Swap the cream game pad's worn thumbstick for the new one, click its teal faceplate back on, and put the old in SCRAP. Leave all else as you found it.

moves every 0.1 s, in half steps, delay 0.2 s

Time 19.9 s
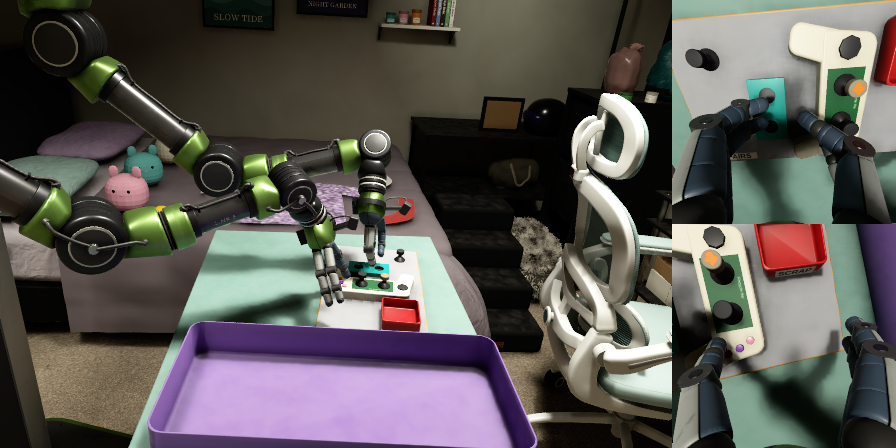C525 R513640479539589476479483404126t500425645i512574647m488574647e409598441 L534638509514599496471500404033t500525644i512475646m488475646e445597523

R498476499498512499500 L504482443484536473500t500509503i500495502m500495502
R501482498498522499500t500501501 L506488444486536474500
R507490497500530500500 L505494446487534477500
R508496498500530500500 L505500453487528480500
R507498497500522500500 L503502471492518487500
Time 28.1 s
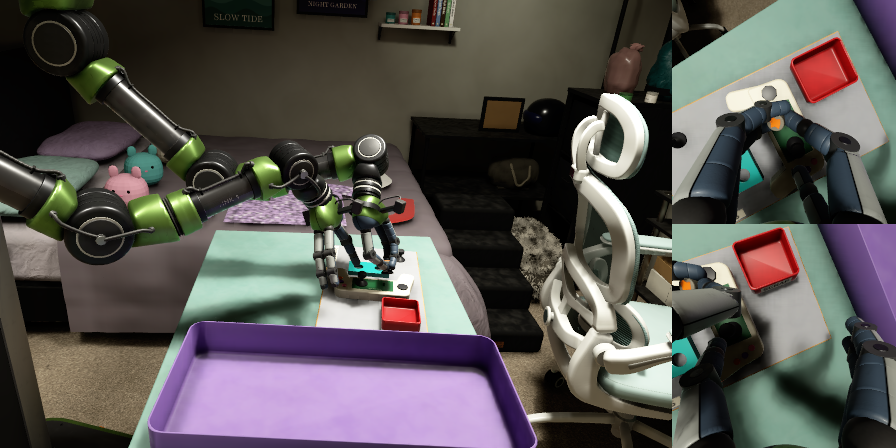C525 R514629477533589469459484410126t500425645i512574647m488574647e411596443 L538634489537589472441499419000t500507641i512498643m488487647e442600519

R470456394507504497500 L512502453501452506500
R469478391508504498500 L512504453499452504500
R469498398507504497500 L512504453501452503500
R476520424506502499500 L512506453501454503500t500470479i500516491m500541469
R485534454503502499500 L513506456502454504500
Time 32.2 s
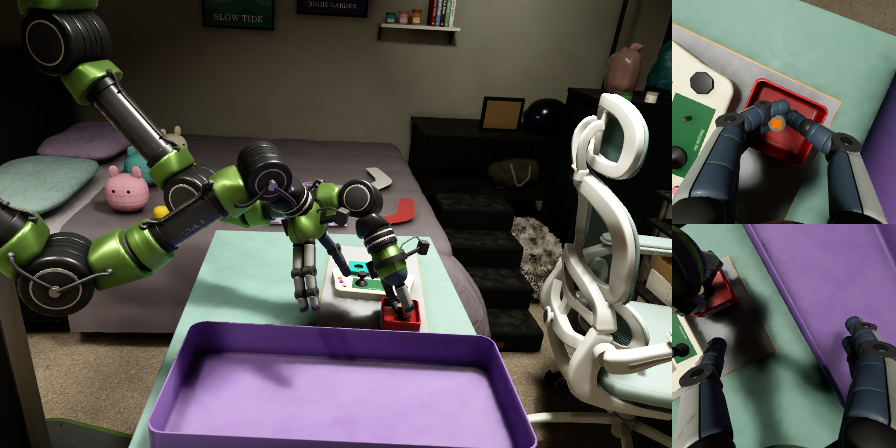C525 R506622447535590476455493411126t500425645i512574647m488574647e403608427 L545646466537593509522500403002t500510642i512497644m488485647e437602502

L498462499t500509503i500486503m500496501
L497472498t500505502m500499500
hold
Lt500501501
Lt500501501
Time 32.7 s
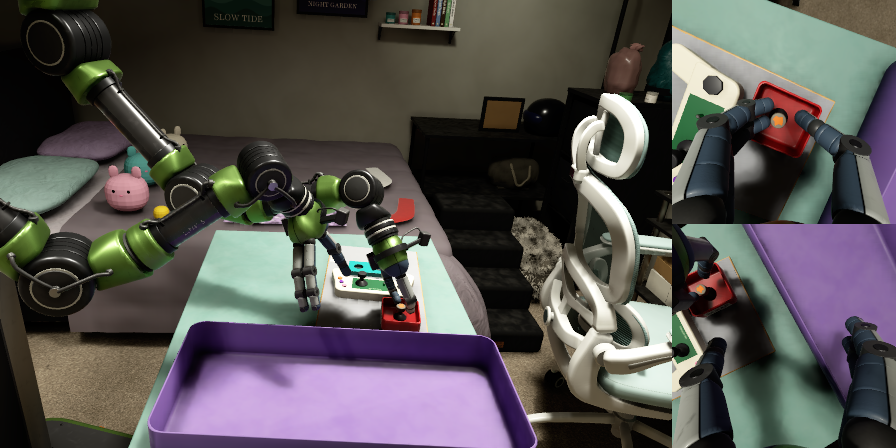C525 R506622447535590476455494411126t500425645i512574647m488574647e403608427 L545641466537593508522500403025t500521644i512480646m488478647e438602502

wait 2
L501488520498490503500t500509500i500491500m500492500
L504480541494480506500t500512500i500488500m500489500
L507474565492468509500
L508476578491462511500
L510478586491460511500
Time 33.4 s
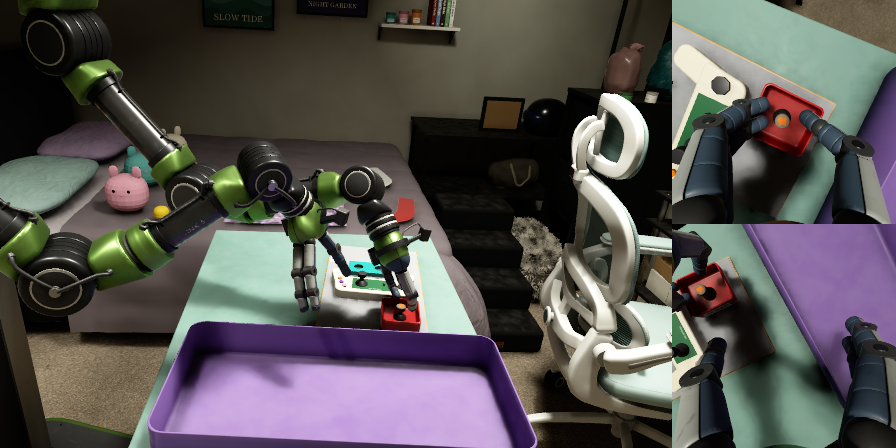C525 R506622447535590476455494411126t500425645i512574647m488574647e403608427 L546639469535593509527499404038t500528646i512473647m488473647e438602503

L511480589489458512500
L510484590489458512500
L510486590489458512500
L510490590491458511500
L511492592491458511500
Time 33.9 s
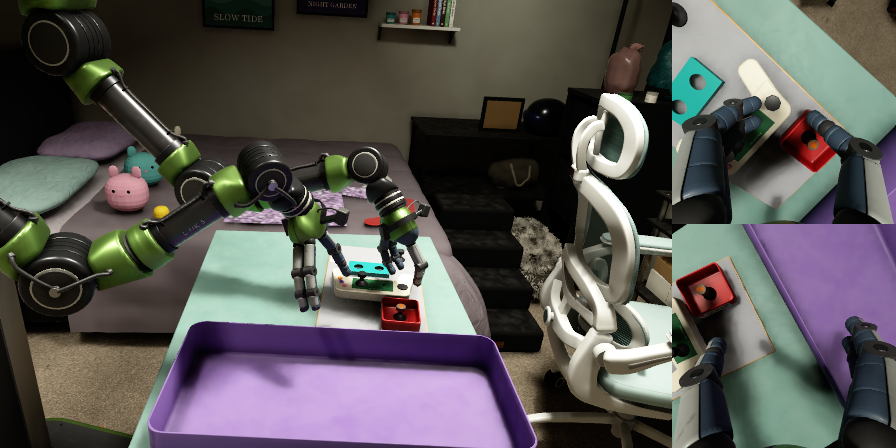C525 R506622447535590476455493411126t500425645i512574647m488574647e403608427 L548635487524597510554496416050t500534646i512467646m488467647e441601509

L511498592491458511500
L510500590488458511500
L510504590489458509500
L510506590491458511500
L510512590489458512500
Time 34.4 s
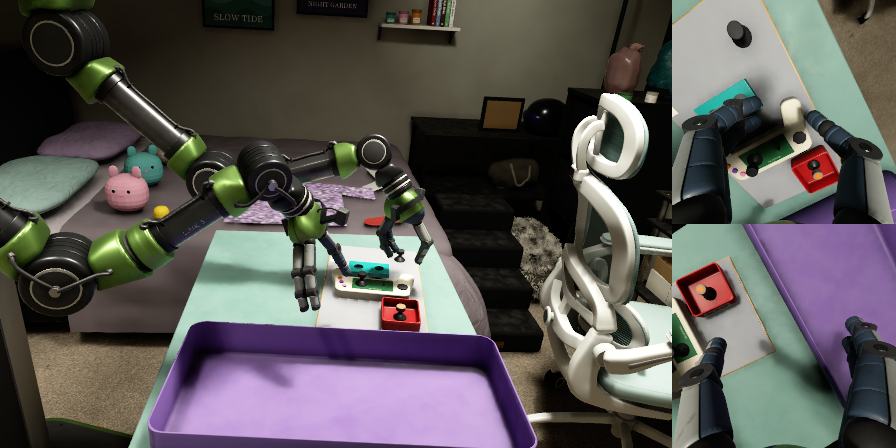C525 R506622448535590476455493411126t500425645i512574647m488574647e403608427 L550634507513599508578495437050t500534646i512467646m488467647e444598517

L509514588489460512500
L508520578491462511500
L506520564493468507500
L502514540497480505500
L499504519499490502500
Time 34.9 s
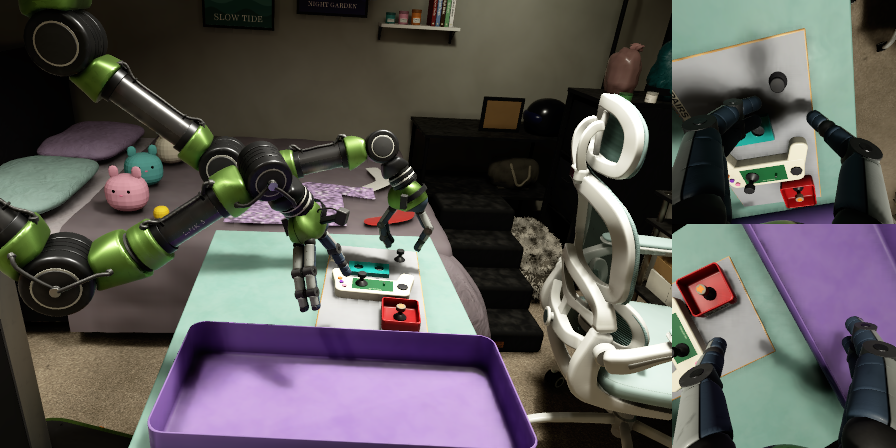C525 R506622448535590476455493411126t500425645i512574647m488574647e403608427 L552637526502600502593499464050t500534646i512467646m488467647e449593525

hold
hold
hold
L497508498t500495500i500505500m500505500
L498518499
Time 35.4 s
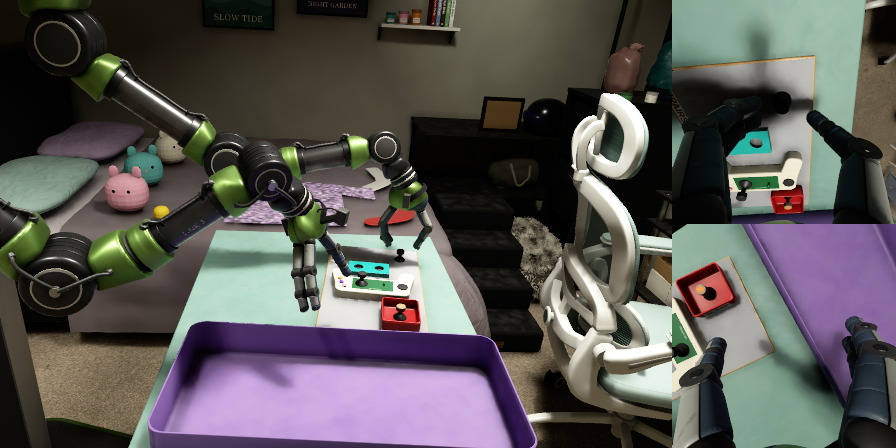C525 R506622447535590476455493411126t500425645i512574647m488574647e403608427 L553639531500600500596500472050t500534646i512467646m488467647e450591527

L497526498t500495500i500505500m500505500
L498526499t500495500i500505500m500505500
L497524498t500495500i500505500m500505500
L498518499t500495500i500505500m500505500
L497514498t500495500i500505500m500505500
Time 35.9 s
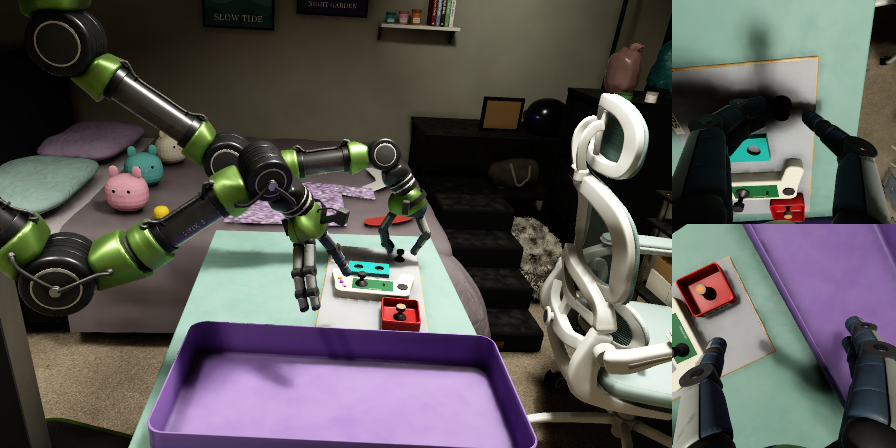C525 R506622448535590476455493411126t500425645i512574647m488574647e403608427 L553644531500600500596500472038t500528646i512473646m488473647e450591527

L498508499t500495500i500505500m500505500
L497504498t500495500i500505500m500505500
Lt500495500i500505500m500505500
Lt500495500i500505500m500505500
Lt500495500i500505500m500505500
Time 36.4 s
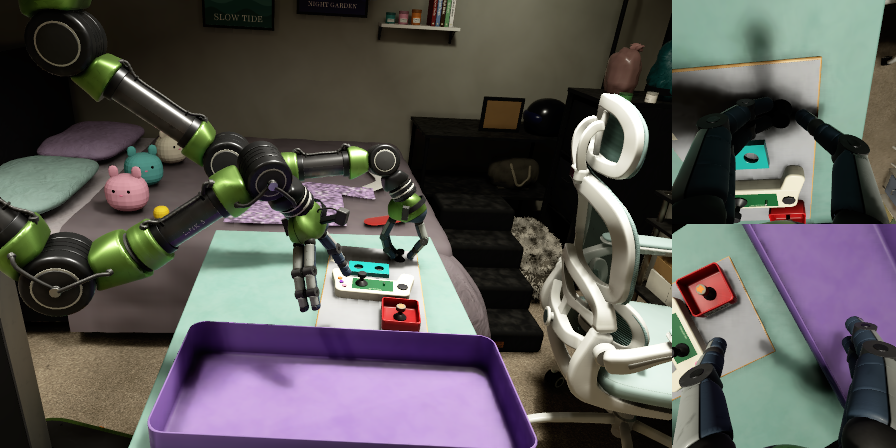C525 R506622448535590476455493411126t500425645i512574647m488574647e403608427 L553647531500600500596500472023t500521646i512480646m488480647e450591527

Lt500495500i500505500m500505500
Lt500495500i500505500m500505500
Lt500495500i500505500m500505500
Lt500495500i500505500m500505500
Lt500494500i500505500m500505500
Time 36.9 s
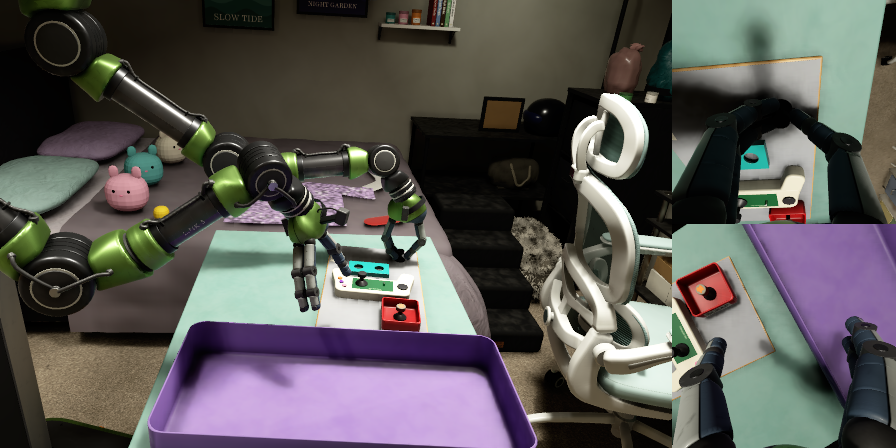C525 R506622448535590476455493411126t500425645i512574647m488574647e403608427 L553647531500600500596500472009t500514646i512487647m488487647e450591527

Lt500499500i500501500m500506500
Lt500495497i500503498m500504498
Lt500489494i500508496m500508496
R502498516500496500500 L498490499500502500500t500483491i500513494m500512493
R507500543497492501500 L497478498500506500500t500482491m500513494
